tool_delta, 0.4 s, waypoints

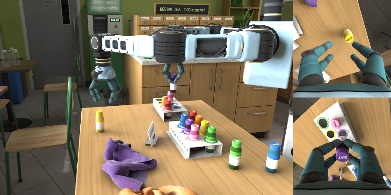R 130 267 1163, 0 100 0, 96 0 -30, 6, tips 19 -10 130, 19 12 130, -19 12 130, -19 -10 130. L -163 294 946, 1 100 1, -96 1 28, 46, tips 18 32 131, 19 -31 131, -19 -31 131, -19 31 131. Base. Camera 436, 0 29 96, 100 0 0

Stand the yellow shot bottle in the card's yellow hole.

R500500500500500500494t500505498i500489496m500490496r500510495 L518515506499501501501t500500500i500500500m500500500r500500500 B501500500
